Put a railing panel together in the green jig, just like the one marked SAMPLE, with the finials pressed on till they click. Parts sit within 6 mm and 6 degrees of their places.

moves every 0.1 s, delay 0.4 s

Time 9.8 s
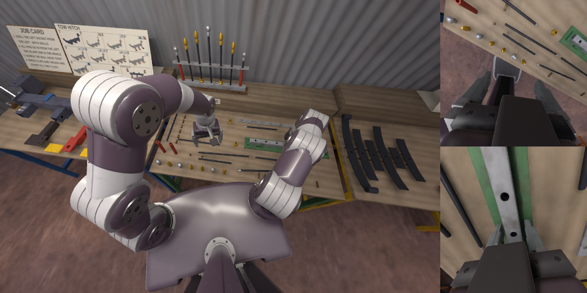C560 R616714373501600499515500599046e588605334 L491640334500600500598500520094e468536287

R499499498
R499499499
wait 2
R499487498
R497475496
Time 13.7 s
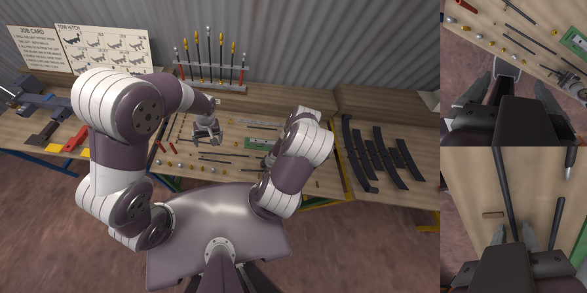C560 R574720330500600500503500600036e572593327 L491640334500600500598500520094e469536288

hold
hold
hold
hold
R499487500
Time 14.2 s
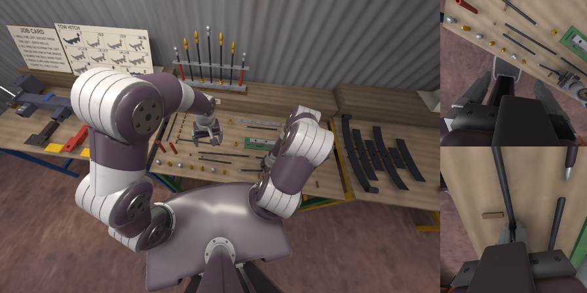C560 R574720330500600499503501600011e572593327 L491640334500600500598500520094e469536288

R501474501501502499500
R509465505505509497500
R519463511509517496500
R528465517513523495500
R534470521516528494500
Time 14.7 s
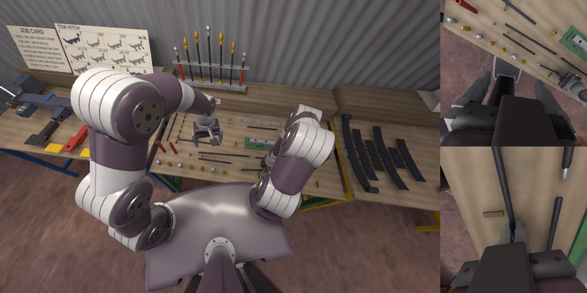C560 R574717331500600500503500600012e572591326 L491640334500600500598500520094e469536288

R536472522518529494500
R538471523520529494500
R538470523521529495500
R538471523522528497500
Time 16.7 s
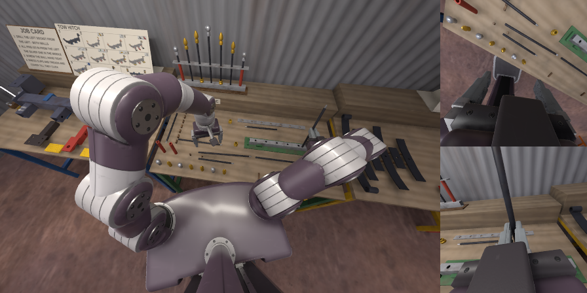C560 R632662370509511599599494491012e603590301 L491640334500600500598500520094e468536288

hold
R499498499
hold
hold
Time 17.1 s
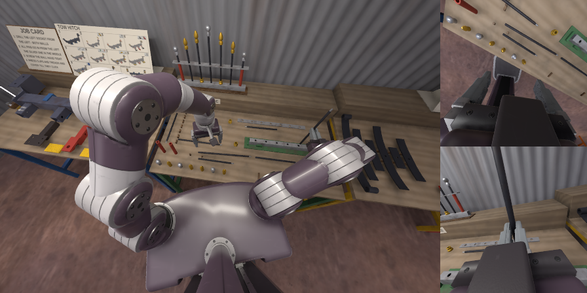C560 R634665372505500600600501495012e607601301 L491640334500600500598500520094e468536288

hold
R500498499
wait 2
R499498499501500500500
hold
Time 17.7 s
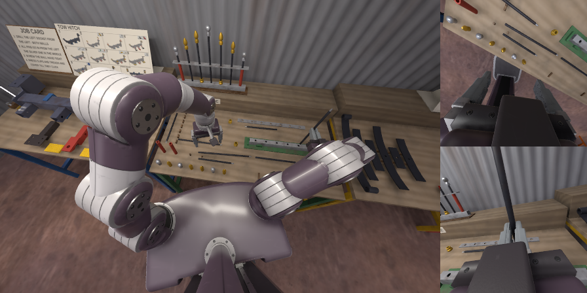C560 R634665372505500600600500495012e607601301 L491640334500600500598500520094e468536288

R498498499
R497500497
R497502497
R497502497
R497502497501500499500
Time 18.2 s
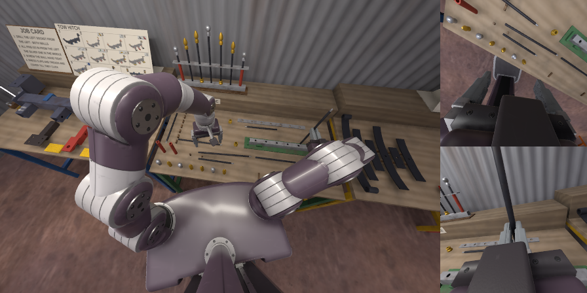C560 R634665372505500600600500495012e607602301 L491640334500600500598500520094e468536288

R497502496
R497502496501500500500
R497501497
R498501498
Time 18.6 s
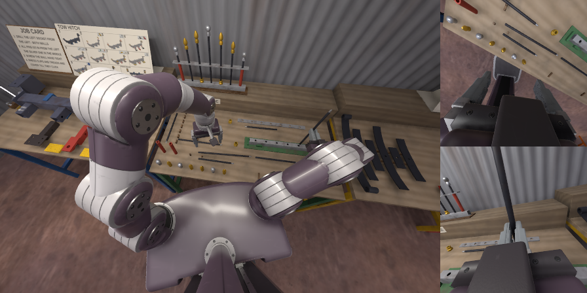C560 R633666371505500600600500495012e607602301 L491640334500600500598500520094e468536288

R499502499
R501502500
R501502501
R501501501
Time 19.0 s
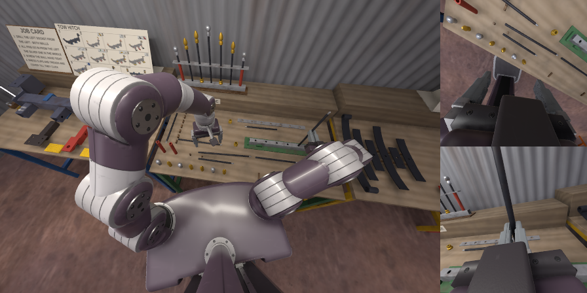C560 R632667370505499600600500495012e607604301 L491640334500600500598500520094e468536288

R501502501
R501502501
R501502501
R501501501
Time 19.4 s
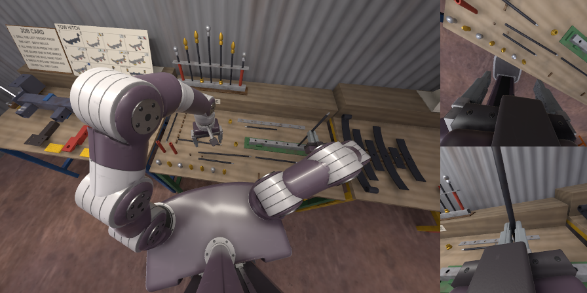C560 R633669370505499600600500495012e607606301 L491640334500600500598500520094e468536288

R500502500
R499504499
R498504498
R498503498
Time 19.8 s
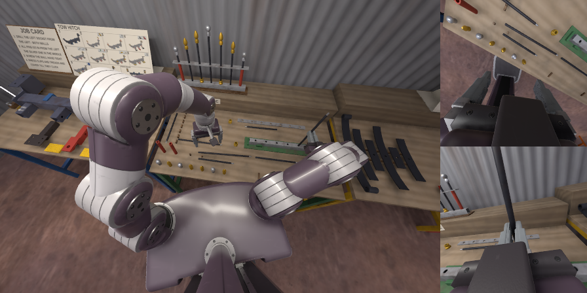C560 R633670371505499600600500495012e607608301 L491640334500600500598500520094e468536288

R497503497
R497503497
R498503498
R498504498
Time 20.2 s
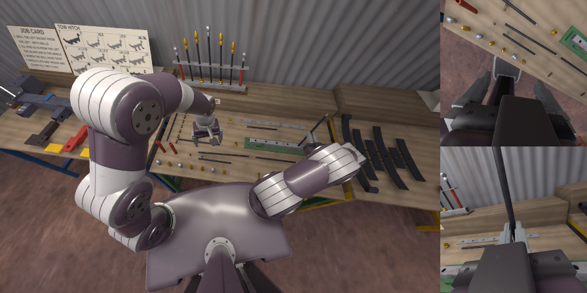C560 R634673371505499600600500495012e607610301 L491640334500600500598500520094e468536288

R498504498
R498504498
R499504499
R499505499
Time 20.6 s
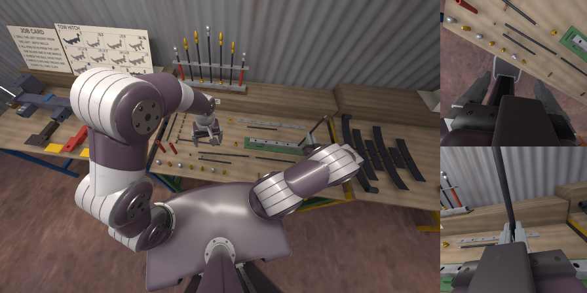C560 R633675371505498600600499495012e607612301 L491640334500600500598500520094e468536288

R499504499
R499504498
R498504498
R498505498
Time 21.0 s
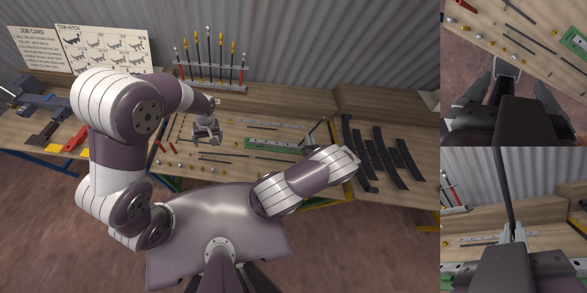C560 R633677371505498600600499495012e607614301 L491640334500600500598500520094e468536288

R498507499
R500499500500500500500
R499500500499500500500
hold
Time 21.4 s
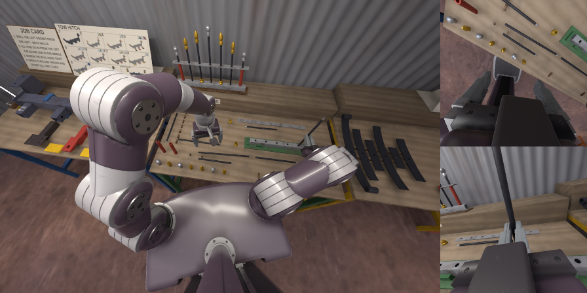C560 R633679371505498600600499495012e607617301 L491640334500600500598500520094e469536288

hold
hold
hold
R499499500500500500500
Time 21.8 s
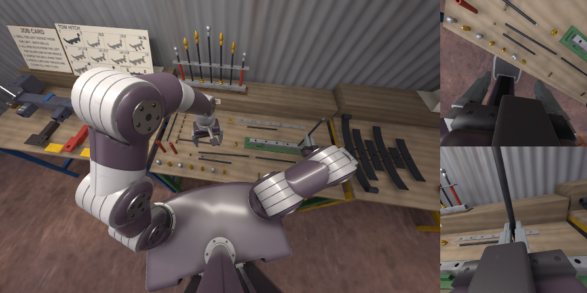C560 R633679371505498600600500495012e607617301 L491640334500600500598500520094e469536288

hold
hold
hold
hold
R499499499500500500521
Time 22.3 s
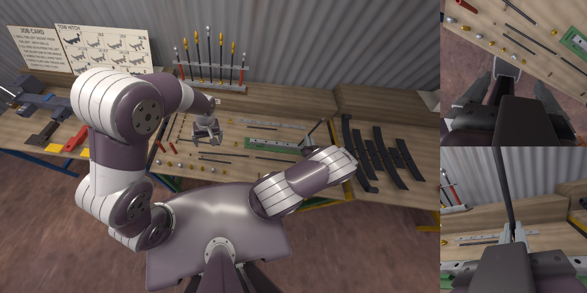C560 R633679371505498600600499495012e607617301 L491640334500600500598500520094e469536288

hold
hold
hold
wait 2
R499499487499503501500
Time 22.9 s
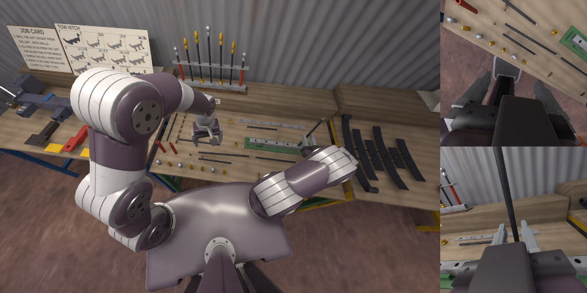C560 R633679371505498600600499495033e607617301 L491640334500600500598500520094e468536288

R496500475498505501500
R491501473498506501500
R484502481497505502500
R473505498494501504500
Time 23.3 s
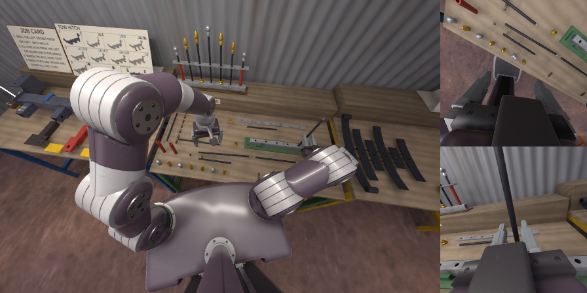C560 R633679370505498600600499495033e607617301 L491640334500600500598500520094e468536288

R462508515491497505503
R453511525489495506500
R447512528488494506503
R444512529487493506500
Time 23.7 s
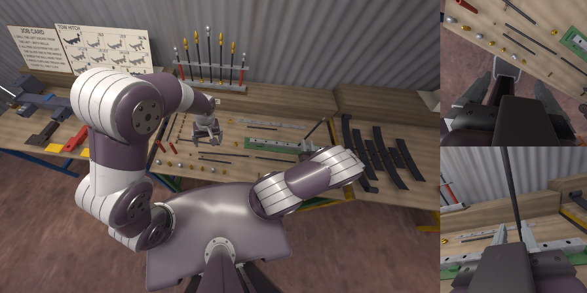C560 R628680361513503599599502487033e607612297 L491640334500600500598500520094e468536289

R443511529487492505500
R444511528487492503500
R444511527487492502504
R444511528487492501500
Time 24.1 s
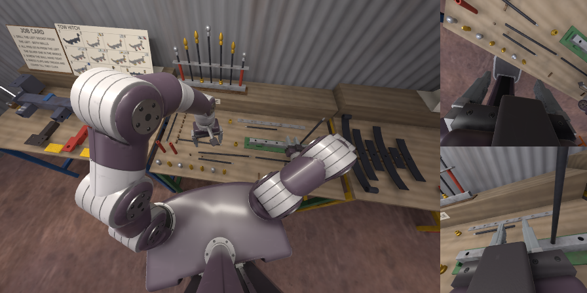C560 R611685370507518598599508492037e600607308 L491640334500600500598500520094e469536288

R444511528488492500500
R445510528489492498500
R446510527489493498503
R446510527489494497500
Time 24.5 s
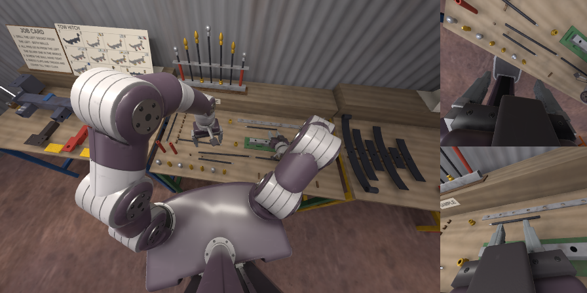C560 R585691385494538592599513502041e586601323 L491640334500600500598500520094e469536288

R446510528490495496500
R446510528492496495500
R448510527493497494503
R450509527493498494500
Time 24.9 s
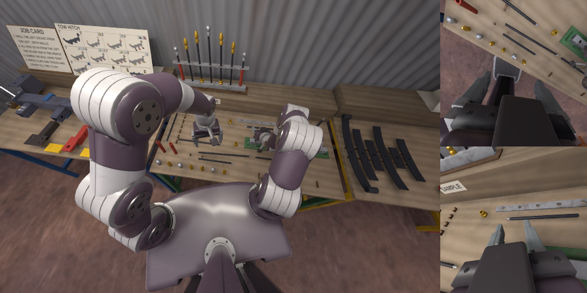C560 R562696397486553584599512510044e568598334 L491640334500600500598500520094e469536288

R453508526494499494500
R463505520496500495500
R474503513498500497500
R487501506499500498500
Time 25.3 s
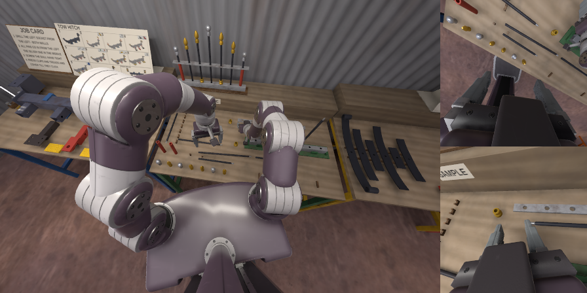C560 R539701410486564576599506514047e549599341 L491640334500600500598500520094e469536288

R496499502
hold
hold
hold
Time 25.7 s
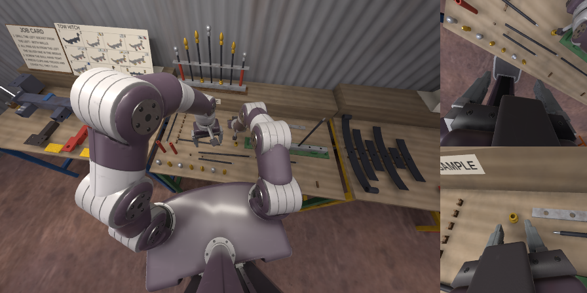C560 R526704417489568572599501514047e536603343 L491640334500600500598500520094e469536288

hold
hold
R501500498
hold
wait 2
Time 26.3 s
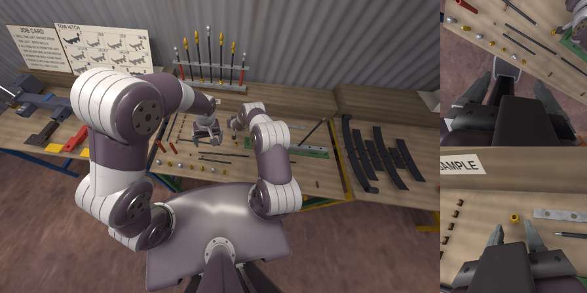C560 R525704418490569572599500514047e535603343 L491640334500600500598500520094e469536288

R498505508
R497512517
R496518523
R496519524
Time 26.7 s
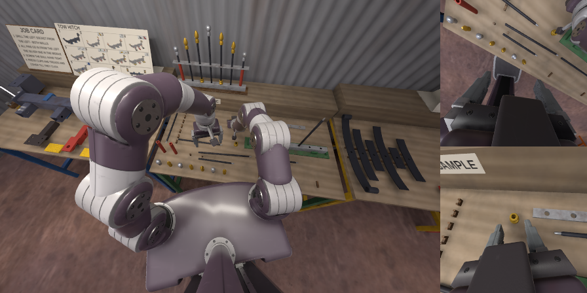C560 R525704418490569572599500514047e535604343 L491640334500600500598500520094e469536288

R497516519
R498510512
R499504505
hold
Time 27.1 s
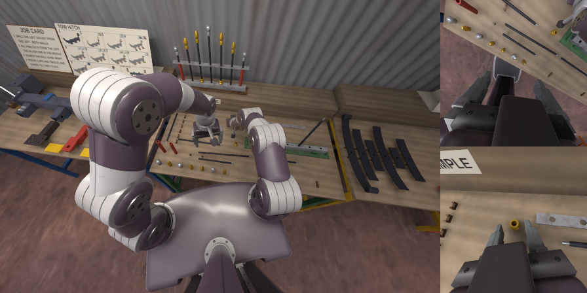C560 R524710425490569572599500514047e535612344 L491640334500600500598500520094e469536288

hold
R500498499501500500460
R500498499501500500460
R500499499500500500460
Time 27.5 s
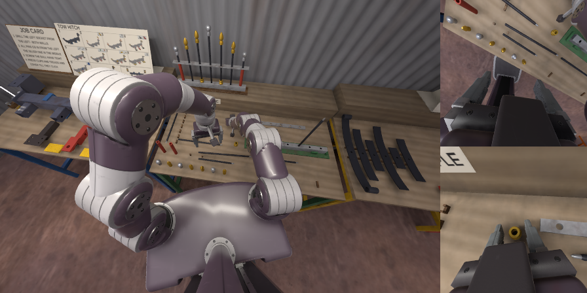C560 R523715430490569572599500514047e535621344 L491640334500600500598500520094e469536288

R499499499500500500478
hold
hold
hold
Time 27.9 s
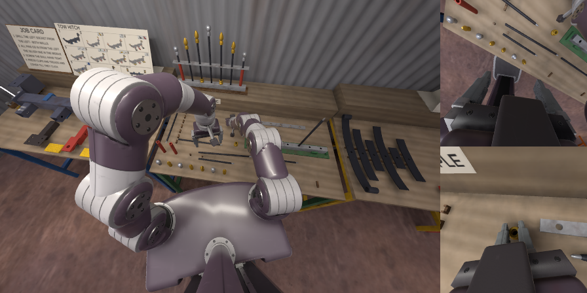C560 R523714430490568572599500514022e535621344 L491640334500600500598500520094e469536288

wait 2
R500494499
R500488499
R500481500
R500476499
R505469494
R511464486500502500500
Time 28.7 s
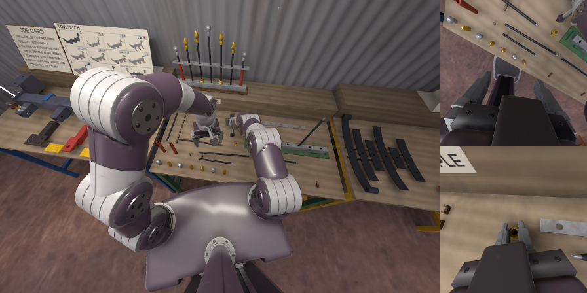C560 R523714430490568572599500514022e535621344 L491640334500600500598500520094e469536288

R520462475499504500500
R529463465499505500500
R534464460500506500500
R536465458500507500500
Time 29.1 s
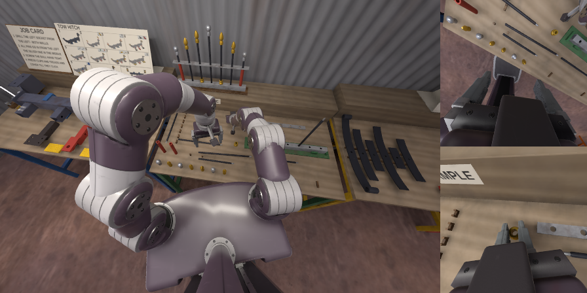C560 R524704429490568573599500514022e535610345 L491640334500600500598500520094e469536288

R536466457499507499500
R536466458499508499500
R537466458500509499500
R538466459500510500500
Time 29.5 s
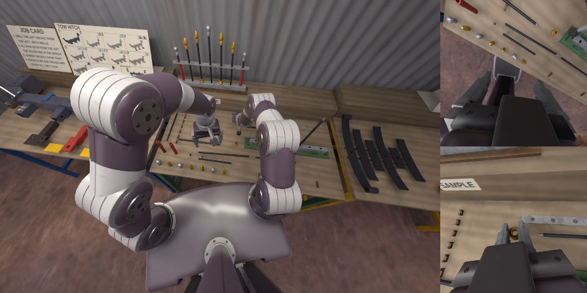C560 R535689416494568573600501507022e540589340 L491640334500600500598500520094e469536288

R540465460500511500500
R542465462500512499500
R545465465499513499500
R547465469499514500500
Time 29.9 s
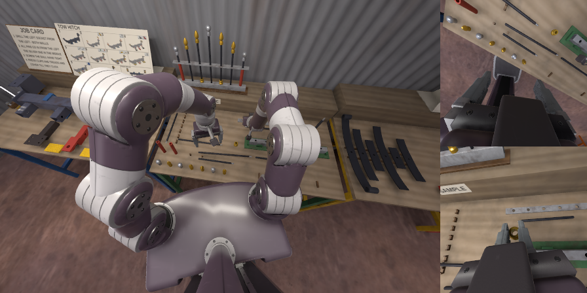C560 R548676400502569573600500498022e547571331 L491640334500600500598500520094e469536288

R551465473500515500500
R553466476500515499500
R556465481500516499500
R557466486499516500500
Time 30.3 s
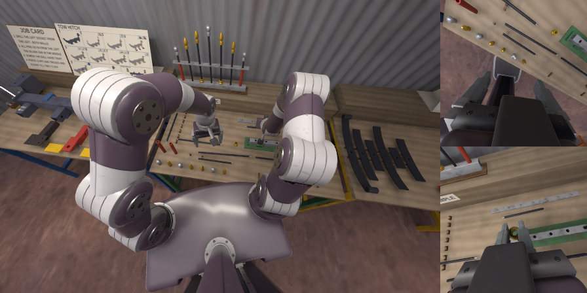C560 R568660382514569571598500480022e554556318 L491640334500600500598500520094e469536288

R559468493499515500500
R560470498500514499500
R560470500500513499500
R558471500500512499500
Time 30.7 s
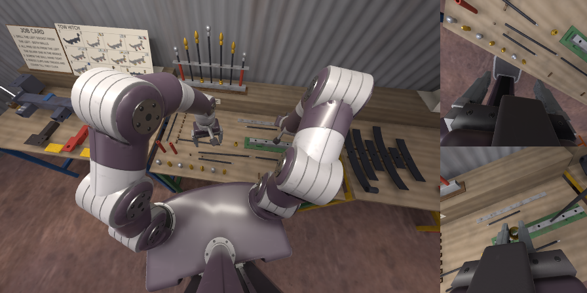C560 R590646372529569567592500460022e560545305 L491640334500600500598500520094e469536288

R555478500500511499500
R547487500500509499500
R531500499
R515509498501503499500
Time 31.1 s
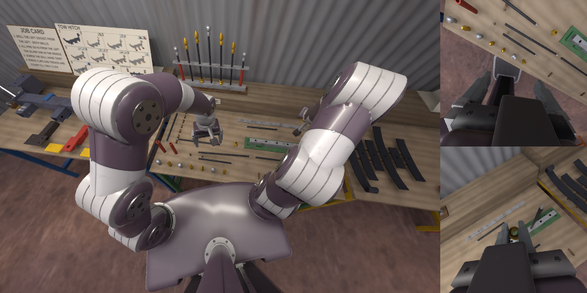C560 R614634371541570559582500443021e565541300 L491640334500600500598500520094e469536288

R505508498
hold
hold
hold
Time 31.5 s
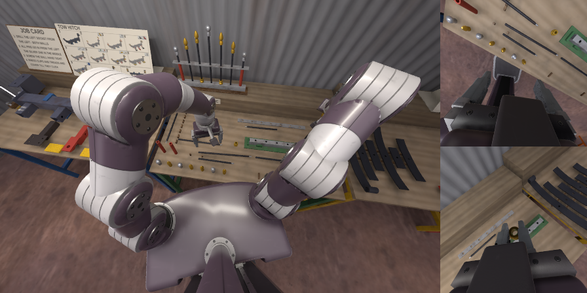C560 R633629372547570553575500434021e571543302 L491640334500600500598500520094e469536288

hold
hold
hold
R498498499
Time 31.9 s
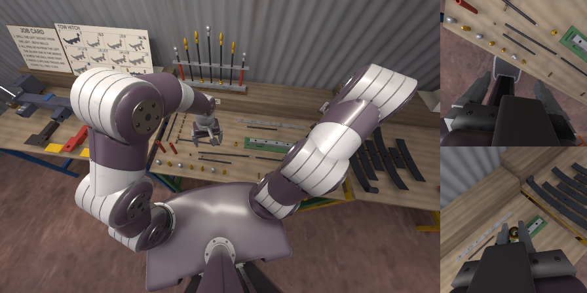C560 R635632371549569553574500433021e573544303 L491640334500600500598500520094e469536288

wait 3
R501503500
R502508500
R501511500
R500513499
R499519499
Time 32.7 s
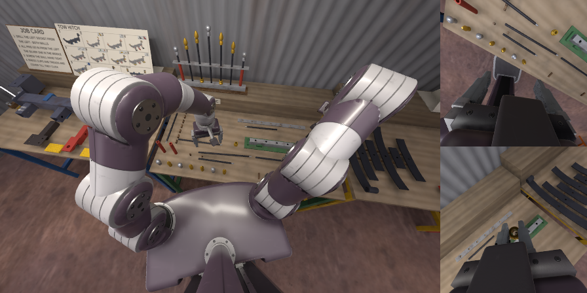C560 R634632371549569553574500433021e573544303 L491640334500600500598500520094e469536288

R499528498
R499536498
R499541498
R499544498
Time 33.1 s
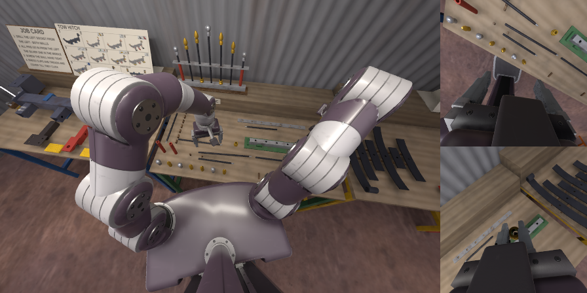C560 R635637372549569553574500433021e575547305 L491640334500600500598500520094e469536288

R499544498
R498545498
R498544498
R498544498
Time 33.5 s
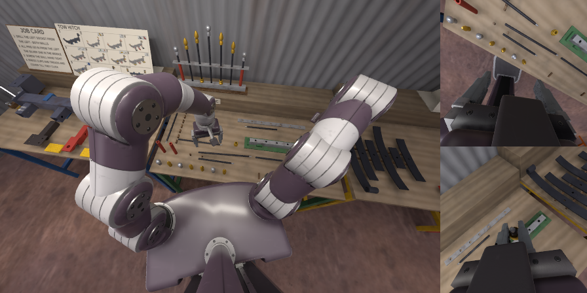C560 R635652372549569553574500433021e580556311 L491640334500600500598500520094e469536288

R499544498
R498544498
R498542498
R499535498
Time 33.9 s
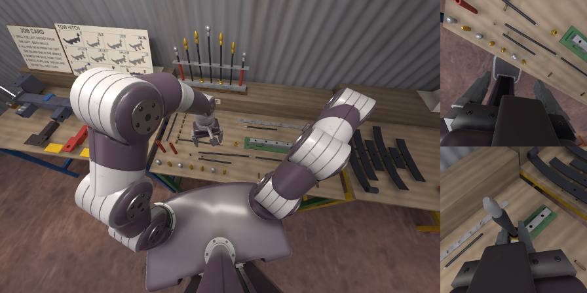C560 R635671372549569553574500433021e586570317 L491640334500600500598500520094e469536288

R499528498
R499520498
R499513498
R499509498
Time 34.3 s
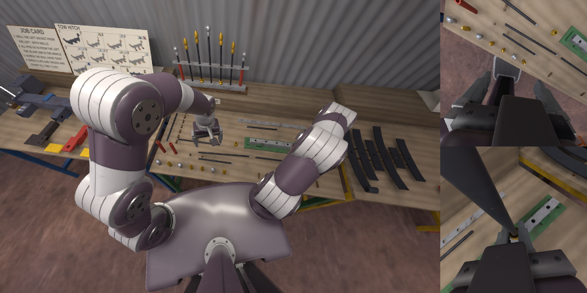C560 R635690372549569553574500433021e590586321 L491640334500600500598500520094e469536288

R499507498499500500500
R499504498
hold
hold
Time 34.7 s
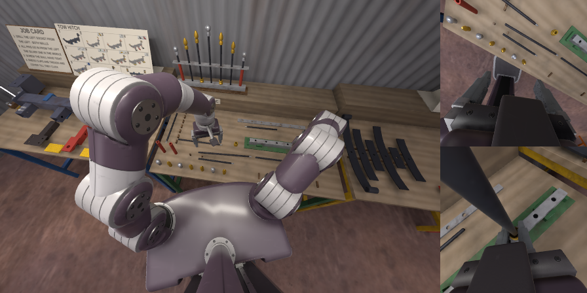C560 R635700372549569554574500433021e591596323 L491640334500600500598500520094e469536288

R499500498500500500520
hold
hold
hold
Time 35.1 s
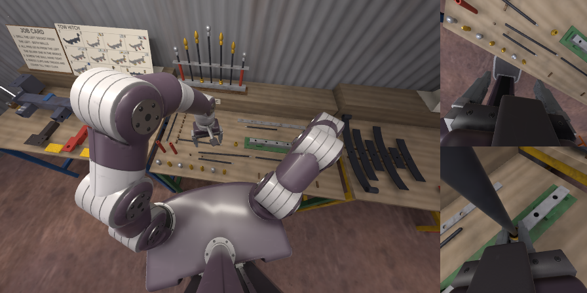C560 R635702372549569554574500433021e591598323 L491640334500600500598500520094e469536288

hold
hold
R493490493 L487498496500497500500
R486482487500500501500 L474497492500493500500
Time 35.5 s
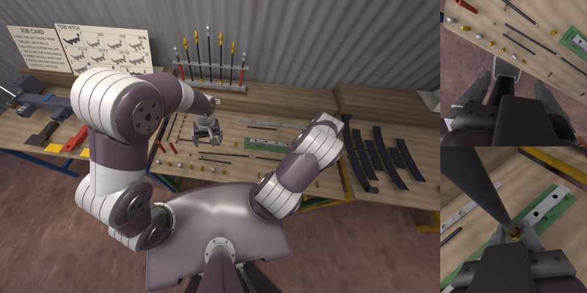C560 R635703372549569554574500433041e591598323 L491640334500600500598500520094e469536288

R474478485501502504500 L459496488500489500500
R462480487502503509500 L448496486500485500500
R450484492502505514500 L442495485500482500500
R441488496502507518500 L441495485500480501500
R436490498502508520500 L440495484500478501500
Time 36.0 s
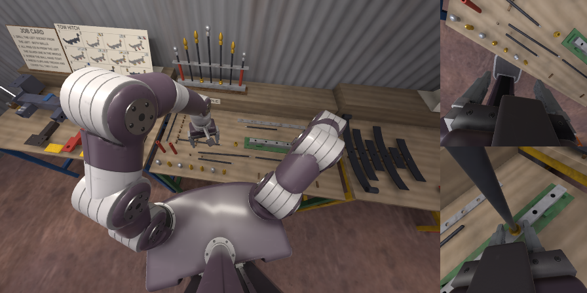C560 R632699369548569554574500433041e590593322 L486640333500600500597500525094e465534286

R435491497501508520500 L440495484500477501500
R434492497499507520500 L440495484500476501500
R433494497497507520497 L440495484500476502500
R433496497495509520500 L440495484499475502500
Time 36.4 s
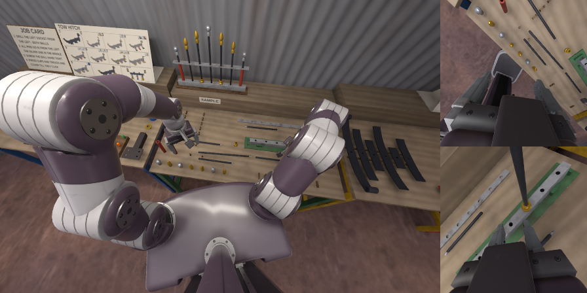C560 R613693366539576552568515428041e582582323 L464638327501600500588499548094e456531280

R433499496494510519500 L440494484499475502500
R434502496492510517500 L441495484499476502500
R434503495490510516500 L445495485500479502500
R434505494489511515500 L457496488500483501500
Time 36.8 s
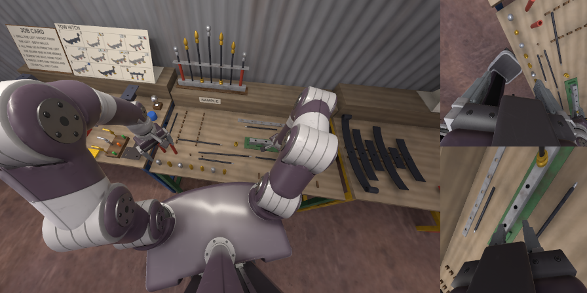C560 R586690365522585548552532421038e569573326 L439636321502600501567498575094e448529274

R435507493488512513500 L470497491499488501500
R436508493487513510500 L484498495
R440509494486513507500e460509501 Le498500501
R452507494488511508500e476515487 Le500499501
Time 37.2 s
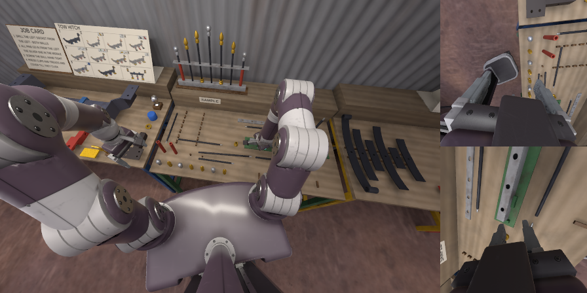C560 R559690363507593536531532411038e553569329 L416634315501600500538499593094e441529272

R462505494490509510500e490517481 L501499499500500501500e500498501
R466502497492508513500
R473502497492508513500
R479502498492506513500
